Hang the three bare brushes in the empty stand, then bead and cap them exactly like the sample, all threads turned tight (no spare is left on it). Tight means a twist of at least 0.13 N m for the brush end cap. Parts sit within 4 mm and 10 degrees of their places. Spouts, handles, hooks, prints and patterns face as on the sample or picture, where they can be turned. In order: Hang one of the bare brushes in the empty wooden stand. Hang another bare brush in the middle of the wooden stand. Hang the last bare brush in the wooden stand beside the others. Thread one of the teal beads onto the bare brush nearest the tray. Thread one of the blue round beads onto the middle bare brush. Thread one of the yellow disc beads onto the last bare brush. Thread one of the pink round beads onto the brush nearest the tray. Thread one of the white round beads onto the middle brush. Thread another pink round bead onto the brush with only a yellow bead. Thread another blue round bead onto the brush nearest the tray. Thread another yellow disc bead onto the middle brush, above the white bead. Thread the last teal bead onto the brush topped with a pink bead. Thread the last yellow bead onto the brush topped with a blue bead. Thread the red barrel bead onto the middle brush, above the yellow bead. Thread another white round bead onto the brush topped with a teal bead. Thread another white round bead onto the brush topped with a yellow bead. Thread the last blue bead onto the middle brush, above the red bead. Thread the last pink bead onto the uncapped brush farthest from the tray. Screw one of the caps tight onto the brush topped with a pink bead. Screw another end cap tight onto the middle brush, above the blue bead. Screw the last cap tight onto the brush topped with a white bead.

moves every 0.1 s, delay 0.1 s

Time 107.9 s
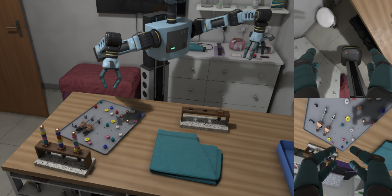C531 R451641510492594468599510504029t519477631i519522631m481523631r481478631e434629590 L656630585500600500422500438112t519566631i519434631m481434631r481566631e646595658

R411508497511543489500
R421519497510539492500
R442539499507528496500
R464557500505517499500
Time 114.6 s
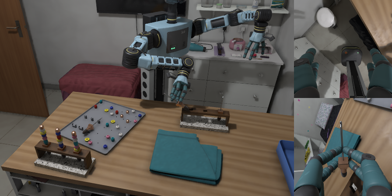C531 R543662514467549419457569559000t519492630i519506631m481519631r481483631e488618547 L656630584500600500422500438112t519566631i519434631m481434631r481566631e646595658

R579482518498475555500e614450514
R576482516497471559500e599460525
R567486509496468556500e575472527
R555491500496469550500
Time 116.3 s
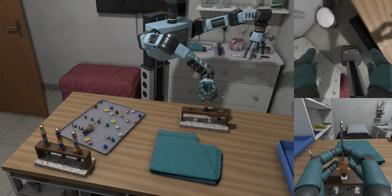C531 R577661513482516403402502519000t519492630i519506631m481519631r481483631e527605555 L656630585500600500422500438112t519566631i519434631m481434631r481566631e646595658

R499525501
R499520502
R499515501501500500500
R499512501
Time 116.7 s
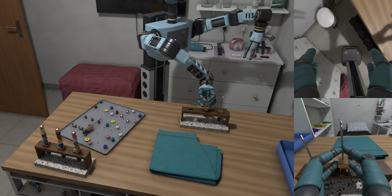C531 R576670513482516403402504519000t519492630i519506631m481519631r481483631e530611555 L656630585500600500422500438112t519566631i519434631m481434631r481566631e646595658

hold
hold
R499501501
hold
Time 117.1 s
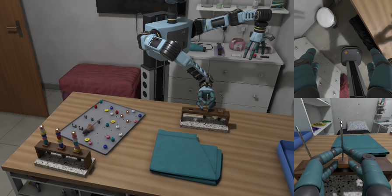C531 R576673513482517403402504519000t519492630i519506631m481519631r481483631e530613555 L656630585500600500422500438112t519566631i519434631m481434631r481566631e646595658

hold
Rt500504498i500491496m500492497r500508497
Rt500499500i500499500m500501500r500501500
Rt500498500i500502500m500502500r500498500
Rt500496500i500504500m500504500r500496500
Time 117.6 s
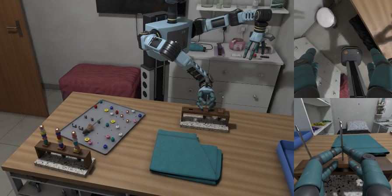C531 R576673513482517403402504519002t519490630i519508632m481520631r481481631e530613555 L656630585500600500422500438112t519566631i519434631m481434631r481566631e646595658

Rt500489500i500515499m500509500r500491500
R499499502t500489500i500515499
R501498507t500492501i500511500m500503500r500497500
R502495514500501498500i500504500m500496500r500503500
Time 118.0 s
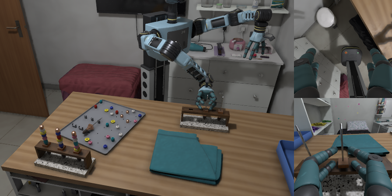C531 R576673514482517403402504519026t519479631i519521631m481528631r481474631e530613555 L656630585500600500422500438112t519566631i519434631m481434631r481566631e646595658

R504484521500506491500
R505471524501512482500
R504452518502520469500m500498500e497479502
R501438510503526457500e491464503
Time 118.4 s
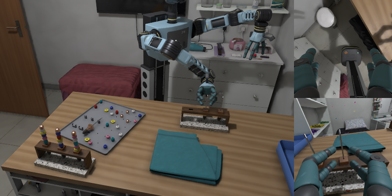C531 R578668519477520405405514526028t519478631i519522631m481523631r481477631e531612556 L656630585500600500422500438112t519566631i519434631m481434631r481566631e646595658

R496429503503528449500e484449505
R487430500503527447500
R467445498502523448500
R444464495501519451500
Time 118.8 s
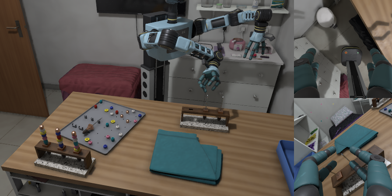C531 R575646521467542415440560553028t519478631i519522631m481522631r481478631e522596556 L656630585500600500422500438112t519566631i519434631m481434631r481566631e646595658

R425481491501515455500
R414492490501513459500
R410497490503512464500
R409499492504513467500
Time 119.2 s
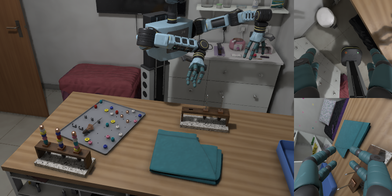C531 R551641517478556420482578560028t519478631i519522631m481522631r481478631e489596551 L656630584500600500422500438112t519566631i519434631m481434631r481566631e646595658

R409499492507515469500
R409499492509517470500
R409500491511521470500
R409500491512525470500
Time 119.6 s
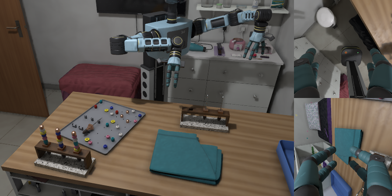C531 R523641514486569429518572567028t519478631i519522631m481522631r481478631e455611561 L656630585500600500422500438112t519566631i519434631m481434631r481566631e646595658

R409500491512531470500
R409500491512536470500e464549546
R409500490512541470500e475543539
R409500490512544471500
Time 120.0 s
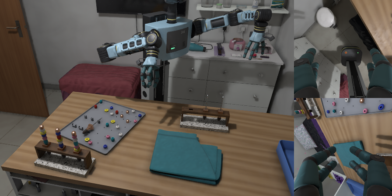C531 R495641511490582444562550561028t519478631i519522631m481522631r481478631e441627577 L656630585500600500422500438112t519566631i519434631m481434631r481566631e646595658

R409501491512547473500e488518525
R409501491512549475500e490502519
R409501491512551478500e490487515
R409500491512551480500e492482510
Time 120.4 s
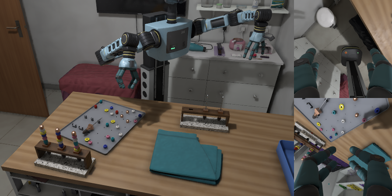C531 R467641508491592461595520524028t519478631i519522631m481522631r481478631e437631584 L656630584500600500422500438112t519566631i519434631m481434631r481566631e646595658

R409499491512552483500e496476501
R410501491512551485500e502480491
R419512492512546489500
R431527494510539492500
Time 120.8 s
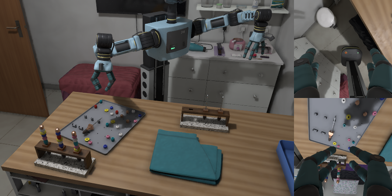C531 R440642505493597479596501473028t519478631i519522631m481522631r481478631e436625583 L656630585500600500422500438112t519566631i519434631m481434631r481566631e646595658

R453545496507526496500
R472559499504515499500
R487568501
R494572502e494510515
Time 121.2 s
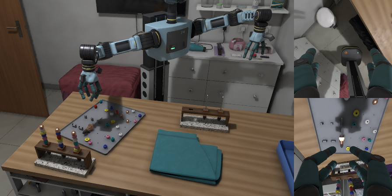C531 R429658503493599487588500452028t519478631i519522631m481522631r481478631e436625584 L656630584500600500422500438112t519566631i519434631m481434631r481566631e646595658

R498572503e496512511
R498569503
R499556503
R499542503
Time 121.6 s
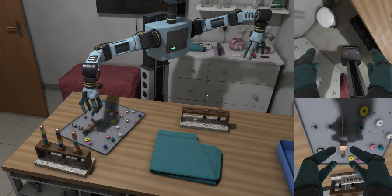C531 R428679503493599487587500451028t519478631i519522631m481522631r481478631e435628587 L656630584500600500422500438112t519566631i519434631m481434631r481566631e646595658

R499524503
hold
R500504502
hold
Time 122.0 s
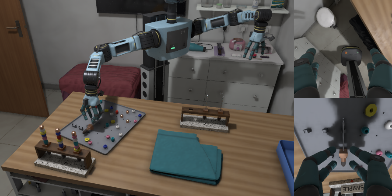C531 R428685503492599487587500451028t519478631i519522631m481522631r481478631e435628587 L656630584500600500422500438112t519566631i519434631m481434631r481566631e646595658

hold
hold
R501504502500501500500
R501510502
R502515502
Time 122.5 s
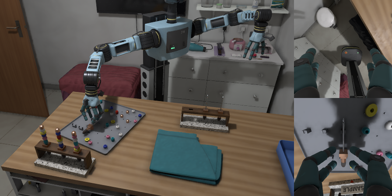C531 R428686504492599487587501451028t519478631i519522631m481522631r481478631e435628587 L656630584500600500422500438112t519566631i519434631m481434631r481566631e646595658

R501518502
R501518502
R500516502
R500511502
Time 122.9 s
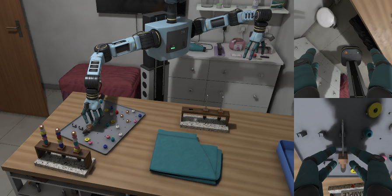C531 R428691504492599488587501451028t519478631i519522631m481522631r481478631e435628587 L656630584500600500422500438112t519566631i519434631m481434631r481566631e646595658

hold
hold
hold
hold
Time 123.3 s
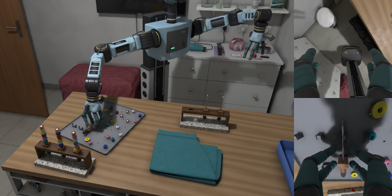C531 R428694504492599487587501451028t519478631i519522631m481522631r481478631e435628587 L656630584500600500422500438112t519566631i519434631m481434631r481566631e646595658

Rt500506500i500495500m500496500r500505500
hold
Rt500506500i500495500m500496500r500505500
Rt500506500i500495500m500501500r500502500
Rt500506500i500495500r500500499
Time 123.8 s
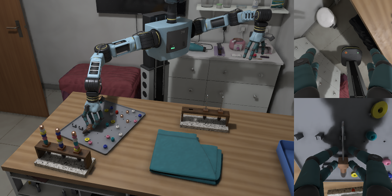C531 R428694504492599487587501451017t519484631i519517631m481520631r481481631e435628587 L656630584500600500422500438112t519566631i519434631m481434631r481566631e646595658

Rt500506500i500495500r500500499
Rt500506500i500495500
Rt500506500i500495500
Rt500505500i500495500r500499501
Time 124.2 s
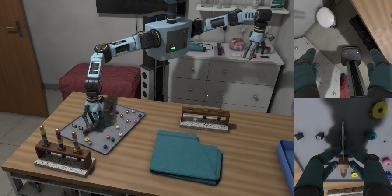C531 R428694504492599487587501451005t519491631i519512631m481521631r481481631e435628587 L656630584500600500422500438112t519566631i519434631m481434631r481566631e646595658

Rt500501499i500495500
Rt500504498i500496498m500496499r500503499
Rt500509496i500489495m500489497r500511497
Rt500513494i500484491m500483494r500517493
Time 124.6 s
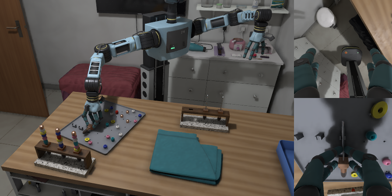C531 R428694504492599488587501451000t519494631i519509631m481520631r481483631e435628587 L656630584500600500422500438112t519566631i519434631m481434631r481566631e646595658

R500497501t500513493i500483491m500483494r500516494
R501491501
R502482501499499500500t500512494e499502503
R508474502498495501500e498504505
R517469502496488502500
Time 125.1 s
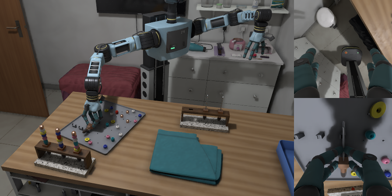C531 R428692504492599487587500451000t519494631i519509631m481519631r481483630e435629588 L656630584500600500422500438112t519566631i519434631m481434631r481566631e646595658

R533471502493476506500
R549476503490464510500
R561480503488455514500
R568482503488449517500e495500514
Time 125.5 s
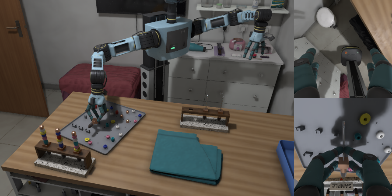C531 R439683504490597477597504475000t519494631i519509631m481519631r481483630e433629593 L656630584500600500422500438112t519566631i519434631m481434631r481566631e646595658

R570483503488447520500e497499508
R571484504488446522500e499497502
R572484504488447525500e501493495
R572484505489448527500e503490488
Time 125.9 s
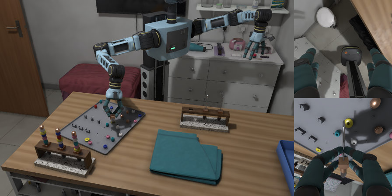C531 R460678504487590458592526529000t519494631i519509631m481519631r481483630e432628595 L656630584500600500422500438112t519566631i519434631m481434631r481566631e646595658

R572483507489451530500e505490482
R571484508489455532500
R571484510488460533500
R571484511488465533500
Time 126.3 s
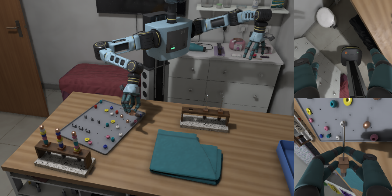C531 R479673505486581443559553561000t519494631i519509631m481519631r481483630e433626590 L656630584500600500422500438112t519566631i519434631m481434631r481566631e646595658

R571484513488471532500
R570484515489476531500
R570484516491481531500
R570484518493485532500
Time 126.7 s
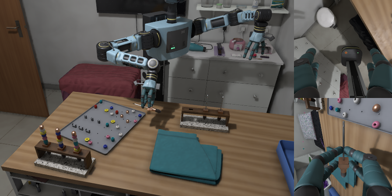C531 R501668508481567428513574566000t519494631i519509631m481519631r481483630e441622575 L656630584500600500422500438112t519566631i519434631m481434631r481566631e646595658

R570484519496487534500
R570484521498488537500e594486442 Le499501499
R571484523500486543500e604473453
R570483524500483549500e615453469
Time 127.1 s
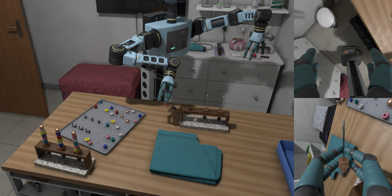C531 R523664513471554421475575561000t519494631i519509631m481519631r481483630e463619555 L656630584500600500422500438112t519566631i519434631m481434631r481566631e646595658

R569481523499478556500e618442488
R565481522497473560500e613442507
R559483515496468561500t500511495e595451519
R551488507496467558500e572463523
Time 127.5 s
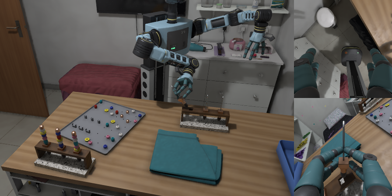C531 R547658520465532412421541546000t519494631i519509631m481519631r481483630e506601550 L656630584500600500422500438112t519566631i519434631m481434631r481566631e646595658

R534494495497474543500e542478517
R518499487499483527500
R506502487
hold
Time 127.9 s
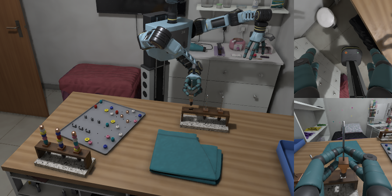C531 R558656519478516404403502523000t519494631i519509631m481519631r481483630e516595554 L656630585500600500422500438112t519566631i519434631m481434631r481566631e646595658

R500501497500498501500
hold
R500499501
hold
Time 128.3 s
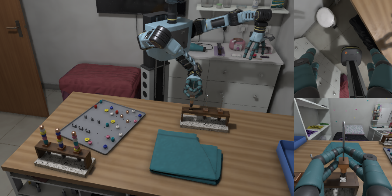C531 R558656517481515403402498519000t519494631i519509631m481519631r481483630e516595554 L656630585500600500422500438112t519566631i519434631m481434631r481566631e646595658

R499500501i500482490
R499504501500500499500
R499509500
R499518500501500498500
R499526500
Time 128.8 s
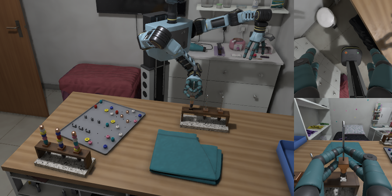C531 R558658517481515403402499519000t519494631i519508630m481519631r481483630e517596554 L656630585500600500422500438112t519566631i519434631m481434631r481566631e646595658

R499530501
R499530501
R499525501
R499520501
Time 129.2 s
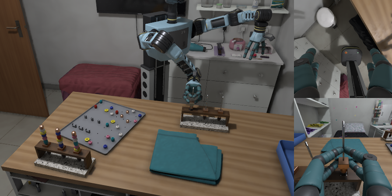C531 R558666517481516403402500519000t519494631i519508630m481519631r481483630e519601553 L656630585500600500422500438112t519566631i519434631m481434631r481566631e646595658

R499515501
R499511501
R499507501
R499504501
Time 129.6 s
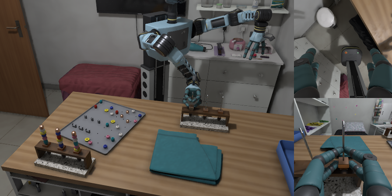C531 R558672517481516403402500519000t519494631i519508630m481519631r481483630e521605553 L656630585500600500422500438112t519566631i519434631m481434631r481566631e646595658

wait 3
Rt500508496i500487493m500487495r500511496
Rt500503499i500495498m500496499r500504499
Rt500499500i500501500m500501500r500499500
Rt500497500i500503500m500503500r500497500
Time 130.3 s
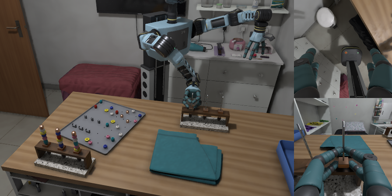C531 R558673517481516403402500519000t519493631i519509631m481520631r481482631e522606553 L656630585500600500422500438112t519566631i519434631m481434631r481566631e646595658

Rt500495500i500505500m500505500r500495500
R500499502t500484499i500513500m500511500r500489500
R501498508t500486500i500511500m500507500r500492500
R502496518t500491500i500507500m500501500r500498500
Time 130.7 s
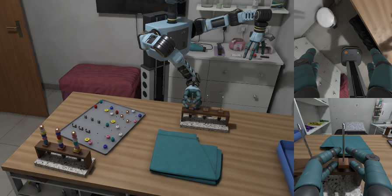C531 R558673517481516403402500519019t519483631i519517631m481527631r481475631e522606553 L656630585500600500422500438112t519566631i519434631m481434631r481566631e646595658

R503495532502502498500t500498500m500495500r500504500
R500494541504504496500m500494500
R477495527508508493500m500495500
R450496505510510491500
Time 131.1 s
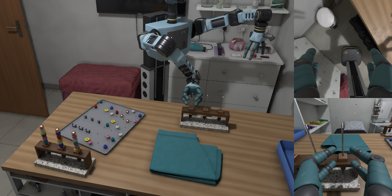C531 R559672524480518404402501520028t519478631i519522631m481525631r481476631e523606553 L656630585500600500422500438112t519566631i519434631m481434631r481566631e646595658

R427497483512512490500
R416498471513512490500
R412499468513512490500e392496499
R412499470513512491500e376518511
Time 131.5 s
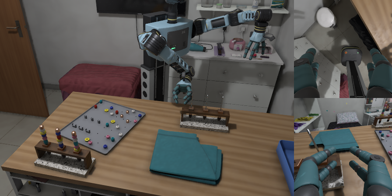C531 R538671521472534410406508533028t519478631i519522631m481522631r481478631e496601549 L656630585500600500422500438112t519566631i519434631m481434631r481566631e646595658

R412499473513511492500e368539528
R411500475512511492500e371559548
R410500478511511492500e387569567
R408500481511511493500e408563577
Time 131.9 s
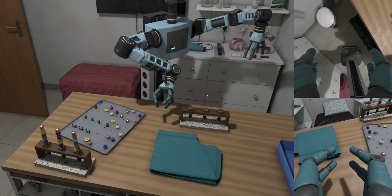C531 R514671513466548419410510543028t519478631i519522631m481522631r481478631e465610555 L656630585500600500422500438112t519566631i519434631m481434631r481566631e646595658

R407499485510511495500e432547578
R403497487510511496500e451525573
R402495490509512497500
R402496492510512497500
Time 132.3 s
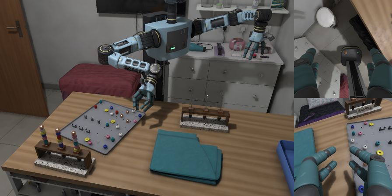C531 R487672508462561430417511554028t519478631i519522631m481522631r481478631e439627579 L656630585500600500422500438112t519566631i519434631m481434631r481566631e646595658

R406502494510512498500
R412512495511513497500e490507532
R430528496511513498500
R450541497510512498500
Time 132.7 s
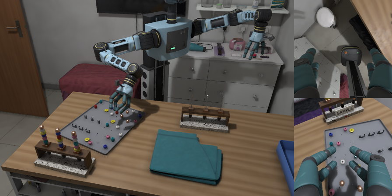C531 R457673505456569443425506566028t519478631i519522631m481522631r481478631e432629595 L656630585500600500422500438112t519566631i519434631m481434631r481566631e646595658

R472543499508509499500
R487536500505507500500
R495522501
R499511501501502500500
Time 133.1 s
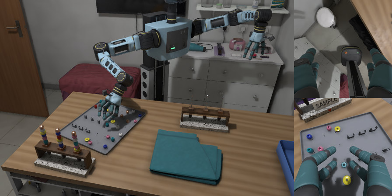C531 R444686504451575456433500574028t519478631i519522631m481522631r481478631e433629593 L656630584500600500422500438112t519566631i519434631m481434631r481566631e646595658

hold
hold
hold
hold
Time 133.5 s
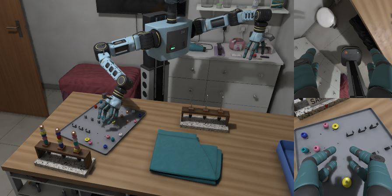C531 R444688504451575457434500575028t519478631i519522631m481522631r481478631e433629592 L656630585500600500422500438112t519566631i519434631m481434631r481566631e646595658

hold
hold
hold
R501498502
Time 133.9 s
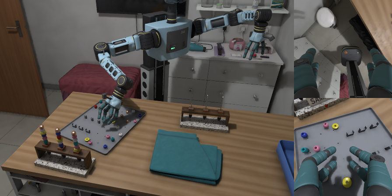C531 R444688504451575457434500575028t519478631i519522631m481522631r481478631e433629592 L656630584500600500422500438112t519566631i519434631m481434631r481566631e646595658

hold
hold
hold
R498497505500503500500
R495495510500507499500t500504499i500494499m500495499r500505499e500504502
